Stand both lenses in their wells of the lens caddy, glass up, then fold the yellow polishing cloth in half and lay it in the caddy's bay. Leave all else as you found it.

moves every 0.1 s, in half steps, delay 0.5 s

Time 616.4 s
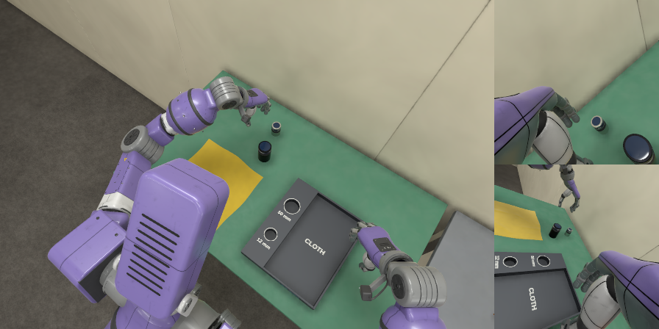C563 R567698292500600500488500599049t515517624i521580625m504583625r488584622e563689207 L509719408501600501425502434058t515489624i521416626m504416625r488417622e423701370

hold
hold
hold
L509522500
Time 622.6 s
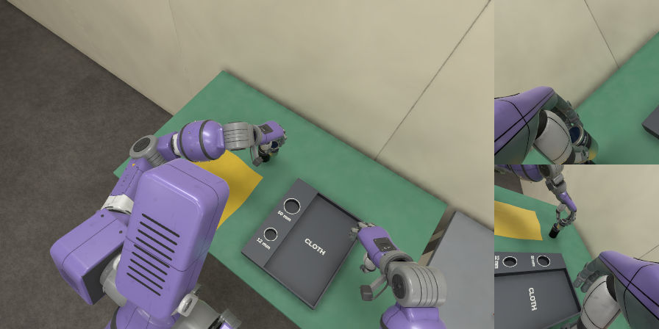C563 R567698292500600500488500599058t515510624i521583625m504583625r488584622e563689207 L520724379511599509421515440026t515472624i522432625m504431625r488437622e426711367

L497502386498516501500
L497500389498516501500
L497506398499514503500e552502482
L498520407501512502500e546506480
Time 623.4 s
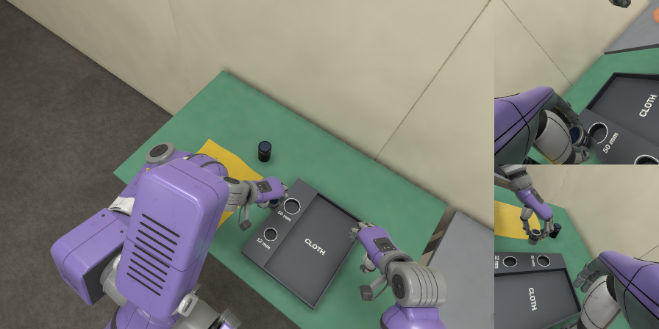C563 R567698292500600500488500599058t515510624i521583625m504583625r488584622e563689207 L518725332513599506411515457026t515473624i521432625m504432625r488437622e438714363

L501532502
L500516500
hold
hold
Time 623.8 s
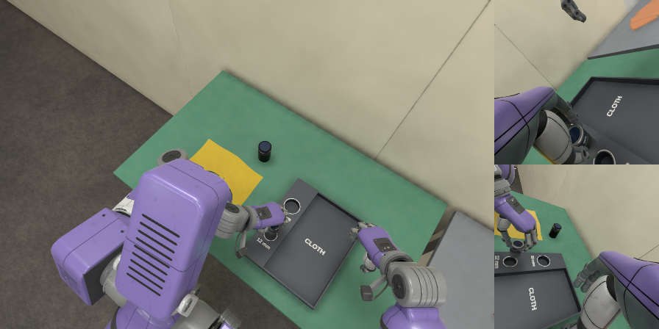C563 R567698292500600500488500599058t515510624i521583625m504583625r488584622e563689207 L518731317513599506408514463026t516473624i521432625m504432625r488437622e445718359

hold
L496504500
L494508501501500502500
L496514500
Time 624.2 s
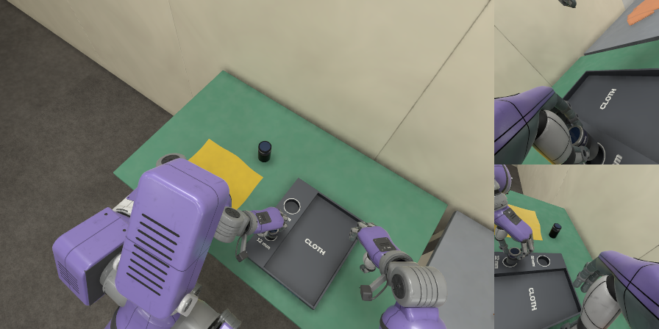C563 R567698292500600500488500599058t515510624i521583625m504583625r488584622e563689207 L518738317513599505408514463026t516473624i521432625m504432625r488437622e442722359

L497518499
L500520500
L500518500
L500520500
L500520500
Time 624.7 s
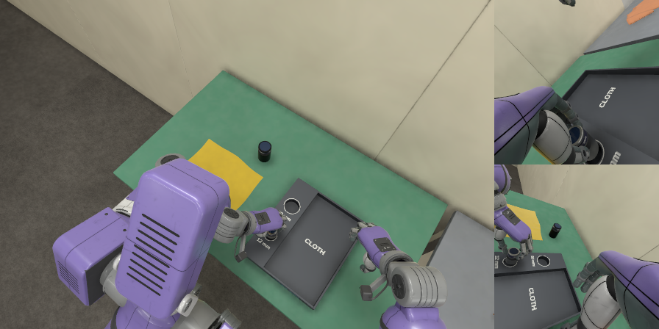C563 R567698292500600500488500599058t515510624i521583625m504583625r488584622e563689207 L517739317512599505408513463026t516473624i521432625m504432625r488437622e441722359

hold
L500502500t501475492
hold
hold
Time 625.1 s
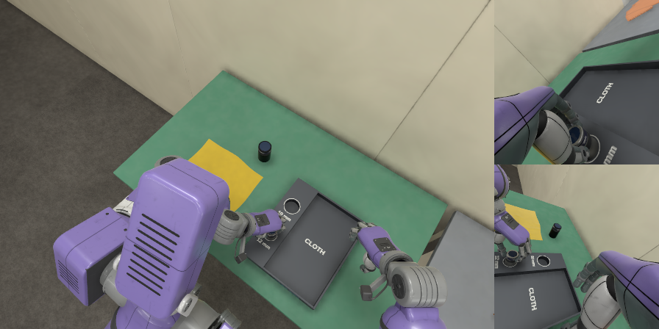C563 R567698292500600500488500599058t515510624i521583625m504583625r488584622e563689207 L517743317512599505408513463026t516473624i521432625m504432625r488437622e440725358

L500500500500502500500t501487497i500508498m500505499
L500500500500504500500t501500500i500499500m500501500e499492505
L500500500500506500500t501501500m500499500r500499500
L500498500500506500500t500501500i500498500m500498500r500498500
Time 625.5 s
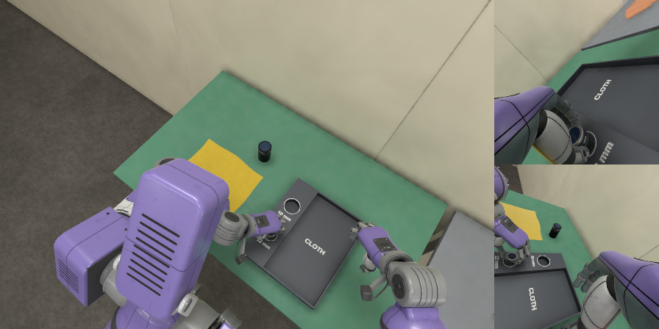C563 R567698292500600500488500599058t515510624i521583625m504583625r488584622e563689207 L517746317512599505408513463026t516473624i521432625m504432625r488437622e439726358

L500498500500506500500t500501500i500498500m500498500r500497500
L500494500t500502500i500497500m500497500r500496500
L500478500500498500500t500509500i500492500m500492500r500489500
L500458500500494500500t500513500i500487500m500488500r500485500
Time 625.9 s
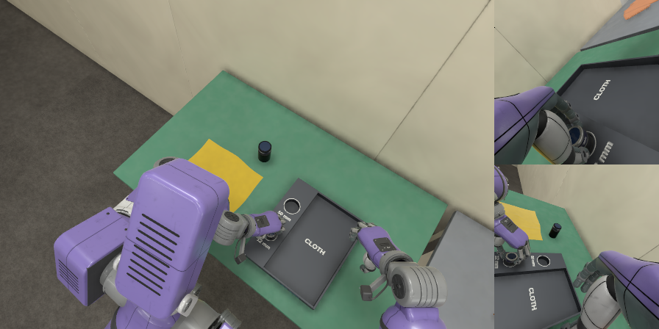C563 R567698292500600500488500599058t515510624i521583625m504583625r488584622e563690207 L517746317512599505407513465028t515474624i521432625m504431626r488437622e438726358

L500444504500498500500t500515500i500485500m500486500r500486500
L499438514500502500500i500491500r500487500
L496448546499500503500
L495466579498494504500e458472524
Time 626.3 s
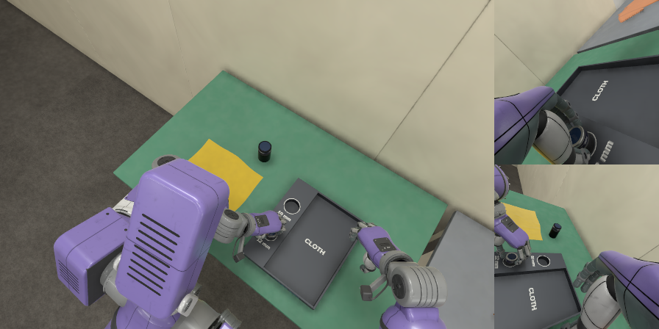C563 R567698292500600500488500599058t515510624i521583625m504583625r488584622e563690207 L517746317512599505406513468033t515476624i521428625m503429626r488434622e438725359

L493480601498490504500e443476526
L492490606499486503500e443482521
L492494606499486503500
L494494610498486504500
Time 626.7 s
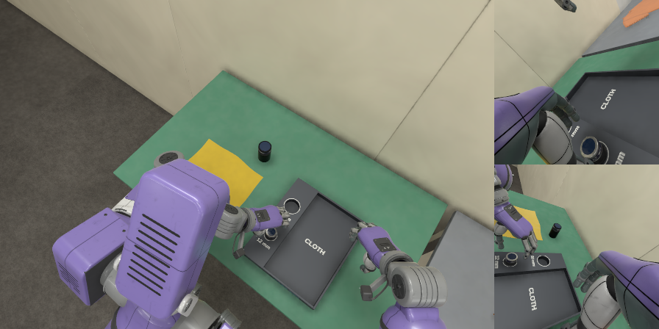C563 R567698292500600500488500599058t515510624i521583625m504583625r488584622e563690207 L517735318513599505407514467064t515492624i521413625m503414626r488416622e441719360

L492494611498486504500
L493492608499486503500
L493492608499486503500
L492494611499486503500
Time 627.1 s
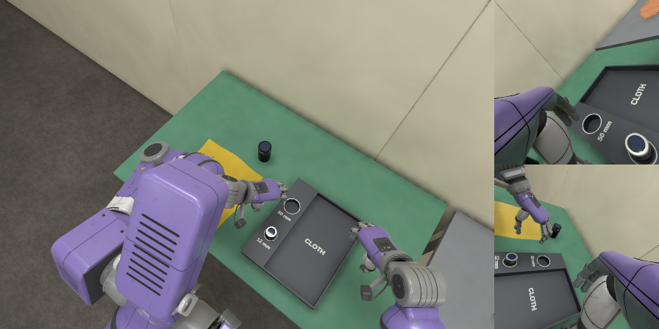C563 R567698292500600500488500599058t515510624i521583625m504583625r488584622e563689207 L515729338509599504409510461066t515493624i521413625m503412626r488412622e431714365

L493496605499486503500
L493494596499488503500
L494494577500490500500e496482505
L497496555500492500500
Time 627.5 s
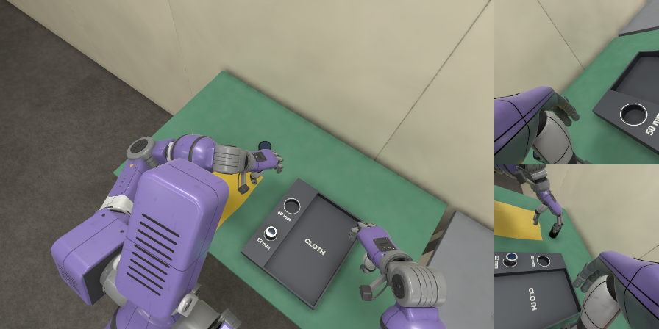C563 R567698292500600500488500599058t515510624i521583625m504583625r488584622e563689207 L514728361506600503413507451066t515494624i521413625m503412626r488412622e423712368

L498498529
hold
hold
hold
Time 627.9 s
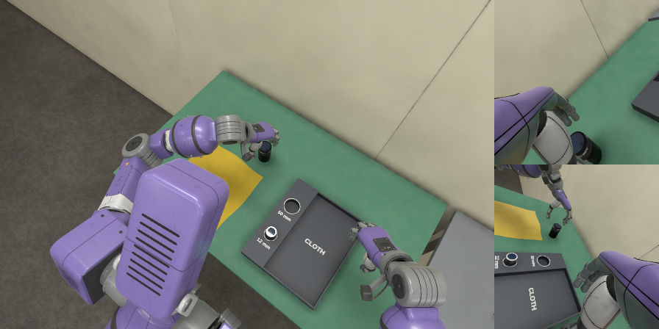C563 R567698292500600500488500599058t515510624i521583625m504583625r488584622e563689207 L512727384503600502418504443066t515494624i521412625m503412626r488412622e421709369

L510522497
L516542496501500502500
L516552496
L511554499
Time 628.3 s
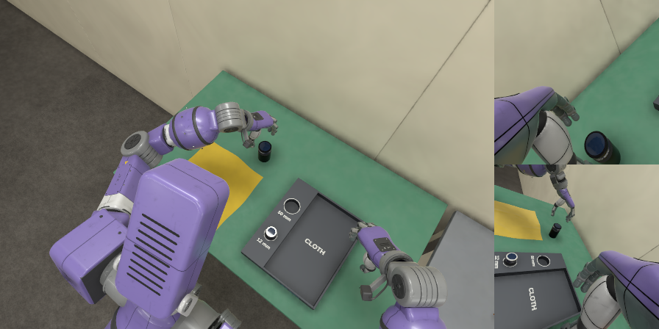C563 R567698292500600500488500599058t515510624i521583625m504583625r488584622e563689207 L512726392503600502420504440066t515494624i521412625m503412626r488412622e421707369

L504550500
L502540499
L500524500
hold
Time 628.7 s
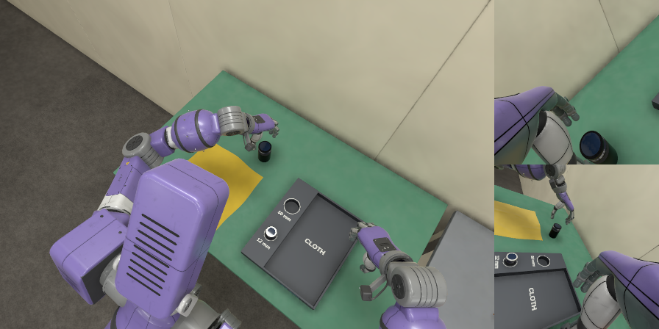C563 R567698292500600500488500599058t515510624i521583625m504583625r488584622e563689207 L513730391503600502420504440066t515494624i521412625m503412626r488412622e422709368

hold
hold
Lt500494500i500506500m501506500r500505500
Lt500488500i500511500m501511500r500511500
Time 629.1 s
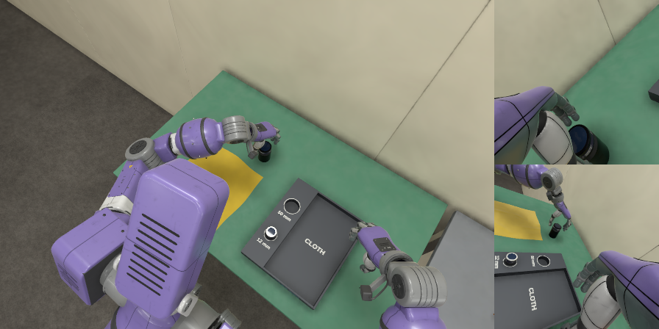C563 R567698292500600500488500599058t515510624i521583625m504583625r488584622e563689207 L515741391502600502420503440066t515494624i521412625m503412626r488412622e422714367

Lt500488500i500512500m500512500r500512500
Lt500489500i500512500m500512499r500512500
Lt500497500i500505500m500506499r500505500
Lt500501500i500501500m500501500r500506500
Lt500488498i499507499m500503499
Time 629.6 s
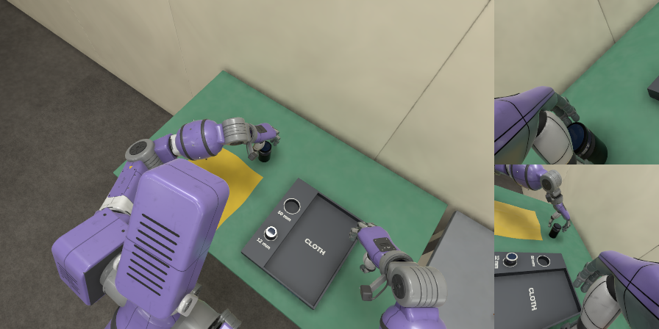C563 R567698292500600500488500599058t515510624i521583625m504583625r488584622e563689207 L515742391503600502420503440060t515490624i521416625m504416626r488415622e422714367

Lt502473494i499514497m500507498
Lt503465489i499519495m500510497
hold
L500488500i499521494m501513496r500504500
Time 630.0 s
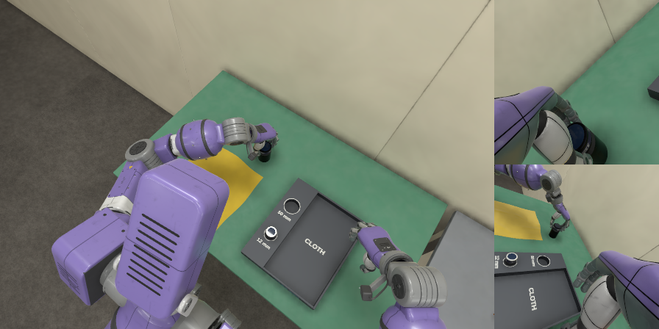C563 R567698292500600500488500599058t515510624i521583625m504583625r488584622e563689207 L515742391503600502420504440042t515483625i521426626m504426626r488427622e422714367

L500468500t502470491m501513497
L502448496t502473492i499519495m501512497
L506436490500504500500t501476493i500517496m501511497
L514440469500510500500t501479495i500515497m501509498
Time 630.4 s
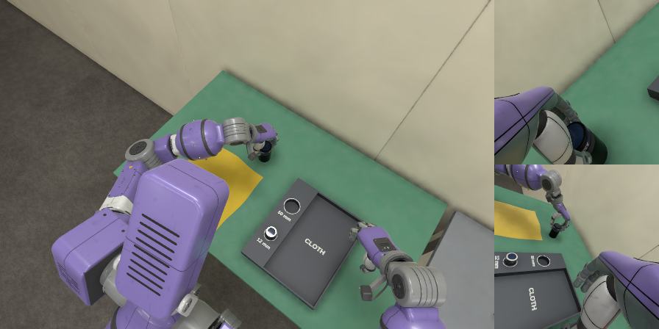C563 R567698292500600500488500599058t515510624i521583625m504583625r488584622e563689207 L515742391502600502420503440038t516480624i521427626m504426625r488431622e422714367

L526462441500518500500t501481496i499513498e522480501
L535482420500524500500t501483497i499512498m500508498
L537494412500526500500t501484497i499511498
L539500406498528501500t501485497i499509498m500506498
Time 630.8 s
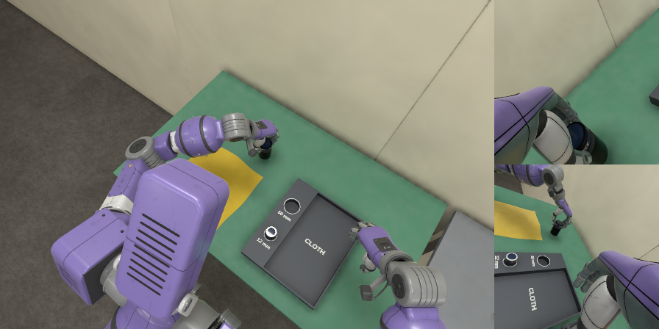C563 R567698292500600500488500599058t515510624i521583625m504583625r488584622e563689207 L515734390503600502420504440038t516480624i521427626m504427626r488435622e423712368

L540500408498528501500t501486497
L539500411500528500500
L539500406499528498500t501483497i500510498
L537502412499526498500t501480496i500511497m500507498e539502487
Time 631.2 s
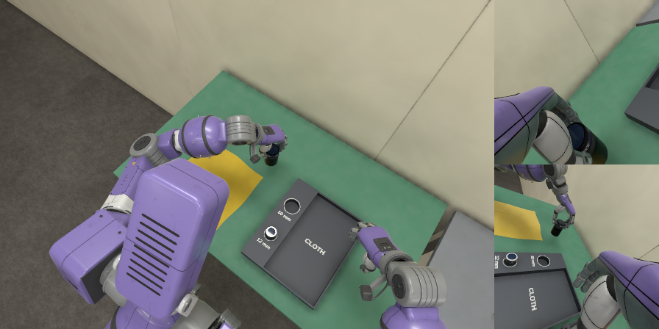C563 R567698292500600500488500599058t515510624i521583625m504583625r488584622e563689207 L521727377503600502412504453039t515481625i521428626m504427626r488435622e427708368

L536504417500526500500t501478495i500512497e540500486
L528512436500520500500e532506487
L516524463498510501500t501477495i499513497m501508498e515514489
L505524485e501514495
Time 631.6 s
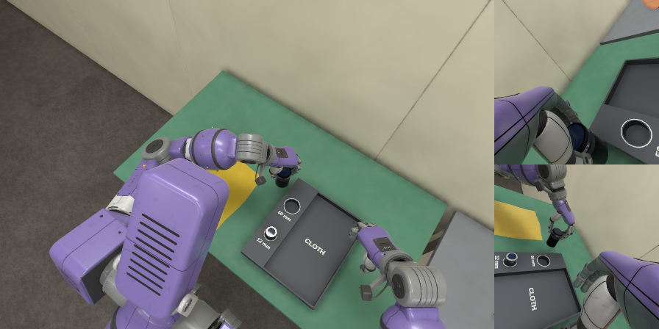C563 R567698292500600500488500599058t515510624i521583625m504583625r488584622e563689207 L529728357503600501404503472039t515482624i521428626m504428626r488435622e436710365

L501512497499502498500
hold
L500498500500500500500
Lt502479495i499512497
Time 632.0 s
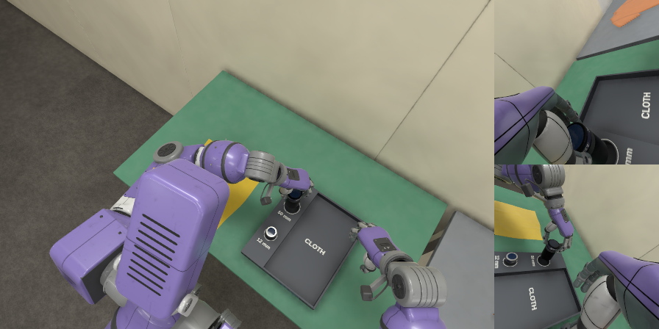C563 R567698292500600500488500599058t515510624i521583625m504583625r488584622e563690207 L536730341503600501401503488039t515481624i522428625m503428626r488435622e444711362

hold
L498502501
L498508501504500500500
L499514498
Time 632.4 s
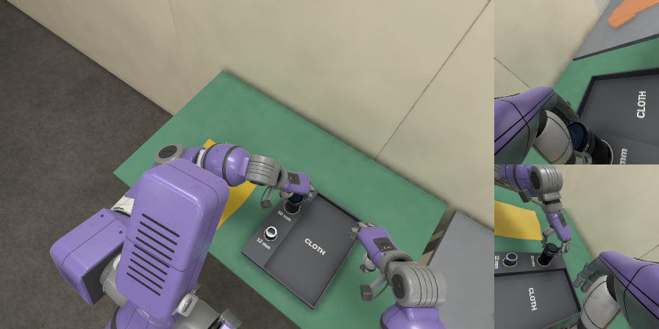C563 R567698292500600500488500599058t515510624i521583625m504583625r488584622e563689207 L536732340504600500401504489039t515481624i521428625m504427626r488435622e444713362

L499516498
L500518500
L500518500
L500518500
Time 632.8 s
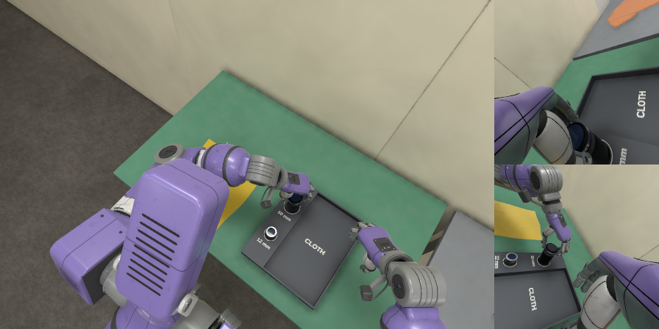C563 R567698292500600500488500599058t515510624i521583625m504583625r488584622e563689207 L536733341503600501401504489039t515481624i521428625m504427626r488435622e444713362

L500518500
L500514500
hold
hold
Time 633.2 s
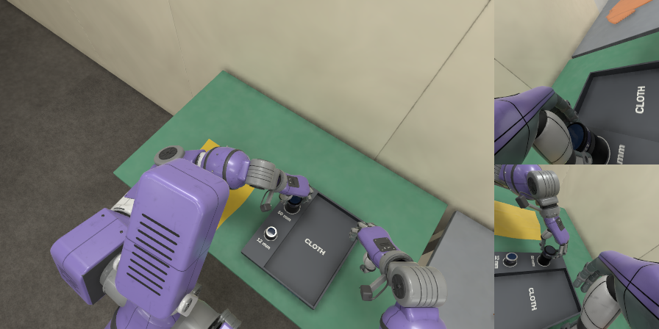C563 R567698292500600500488500599058t515510624i521583625m504583625r488584622e563689207 L536737340504600502401504489039t516481624i521428625m504427626r488435622e443714361

hold
L500500500500502500500t500489498i500507499m500504499
L500500500500504500500t501500500i500501500m500501500
L498500501500506500500t500501500i500499500m500499500r500499500
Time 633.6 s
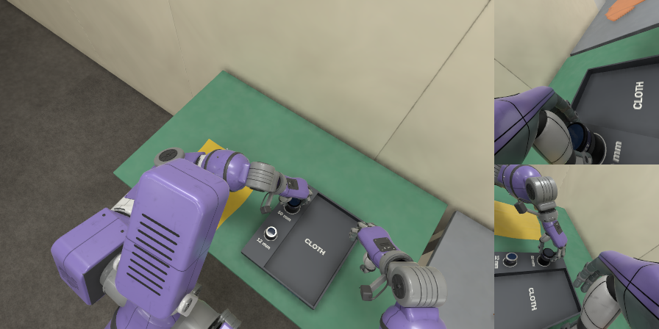C563 R567698292500600500488500599058t515510624i521583625m504583625r488584622e563689207 L536740340504600502401504489039t516481624i521428625m504427626r488435622e443717361

L498500501500506500500t500501500i500498500m500498500r500498500
L500498500500506500500t500501500i500498500m500497500r500497500
R497502502500498500500 L500494500t500502500i500497500m500497500r500496500
R484508516500496500500 L500478500500498500500t499508500i500492500m500492500r500488500
R470514533500492500500 L500460500500494500500t499509500i500490500m500490500r500484500
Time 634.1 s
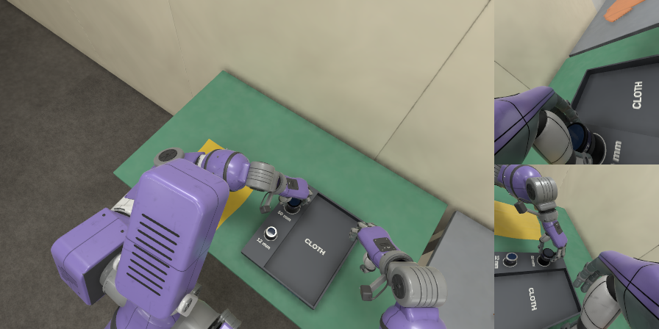C563 R567698292500600500488500599058t515510624i521583625m504583625r488584622e563689207 L536740340504600502400504491041t516483624i521427626m504427626r488435622e442717361

R455520551500488500500 L497444502500500500500t500506500m500493499
R444526564500486500500 L487440501500508500500t500502500r500492499
R438530570500484500500 L454460503500516500500
R433532573500482500500 L421484506501522502500r500498500e430496526
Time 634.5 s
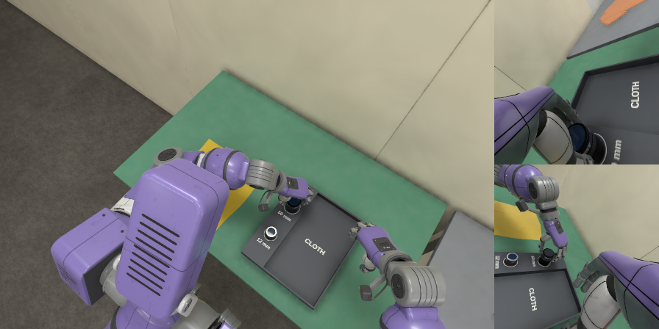C563 R566699292500600500487500599058t515510624i521583625m504583625r488584622e563689207 L536739340504600502400504494047t516485625i521424626m504423626r488431622e442716361

R434532574503484501500e508512571 L401504508499526503500e408506525
R433532575503484501500e504512576 L393514506499528503500e397512517
R433530573500484500500e500514576 L393520506499528503500
R433534575500482500500 L391520507499528503500
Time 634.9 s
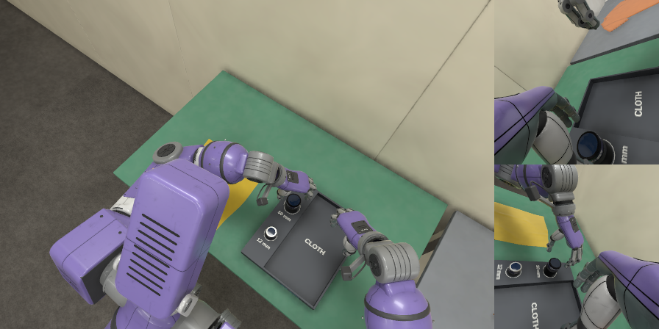C563 R556704304500600500479500598058t515510624i521583625m504583625r488584622e566692216 L533728340504600502400504496063t515492625i521415626m504415625r488415621e443711362

R436532573502482499500 L394520508498528504500
R434532574502482499500 L391520507498528504500
R435530572500484500500 L393520506498526504500
R433532575501484502500 L390520505499528503500
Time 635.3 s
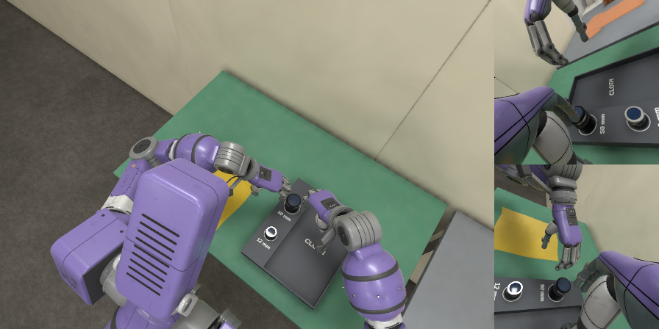C563 R542710320500600500466500594058t515510624i521583625m504583625r488584622e568695231 L512729342504600502401503515063t515492625i521415626m504415625r488414622e426712367

R431532576503484501500e469508580 L391520507499528503500
R434532574502482499500 L393520506498528504500
R435530572502482499500 L397520506498526504500
R433532575501484502500 L403518507499524503500
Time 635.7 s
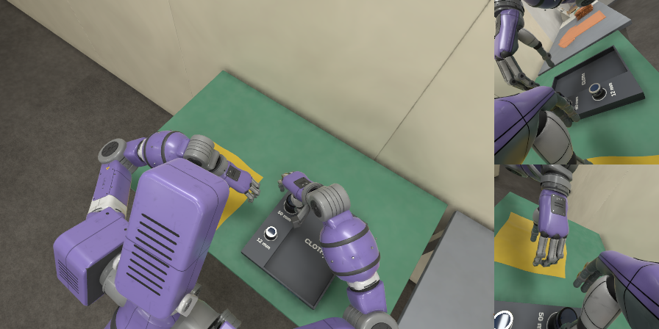C563 R528717336500600500454500589058t515510624i521583625m504583625r488584622e566698250 L489733344503600501406502535063t515492625i521415626m504415625r488414622e402713367

R434532574501484502500 L422514505499520503500
R434532574502484499500 L445510504499514503500
R436532573502484499500 L471506502498508501500
R434532574502482499500
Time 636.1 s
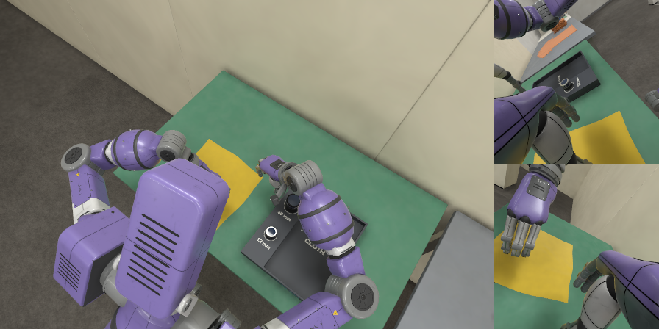C563 R514724353500600500443500582058t515510624i521583625m504583625r488584622e559700268 L466737345501600500415501553063t515492625i521415626m504415625r488414622e379709360

R438530570502484499500
R443526562503486501500e430484551 L500500500
R455520551503488501500e440474541
R469514538502492499500e449478531
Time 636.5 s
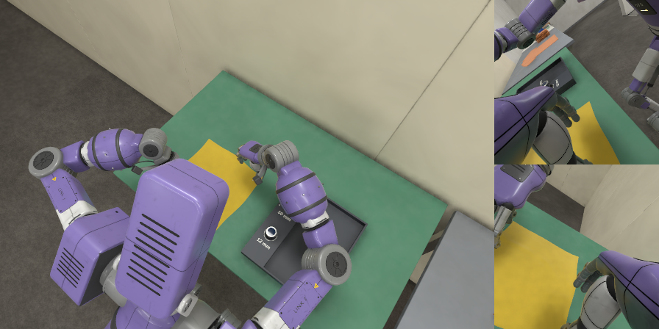C563 R499731369500600499433500575058t515510624i521583625m504583625r488584622e547703285 L451739346500600500423500564063t515492625i521415626m504415625r488414622e364700352

R483508523e469488518
Re493496504
R501500502503500501500
hold
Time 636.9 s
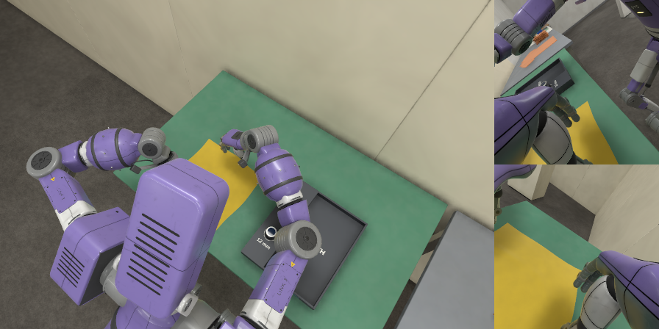C563 R486738383499600499425500566058t515510624i521583625m504583625r488584622e530702299 L451739347501600500423501564063t515492625i521415626m504415625r488414622e363699352

hold
hold
hold
R502518499e503498501 L500518500t500499500r500502500
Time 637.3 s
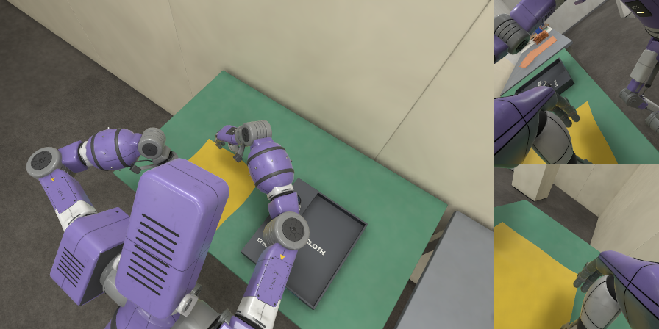C563 R483739387500600500423500564058t515510624i521583625m504583625r488584622e523699304 L451739346501600500423501564063t515492625i521415626m504415625r488414622e363699352

R502536499e505502497 L500538500t500493500i500503500m500502500
R503550501e503506498 L498552501t500498500i500501500
R503556501e501514497 L498556501501500502500t500495500i500503500m500502500
R503548501 L500548500t500502500i500501500
R500536500 L500536500
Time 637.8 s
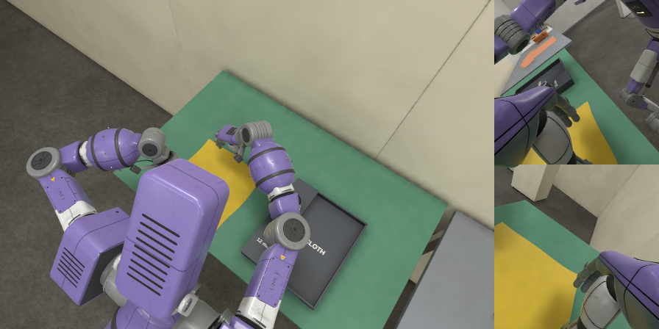C563 R483740387500600501423499564058t515510624i521583625m504583625r488584622e523699303 L451740347501600500423501564063t515492625i521415626m504415625r488414622e363699352

R500528500499502498500 L500526500t500502500
R500522500 L500520500
R500512500500500500500 L500512500
Li500499500
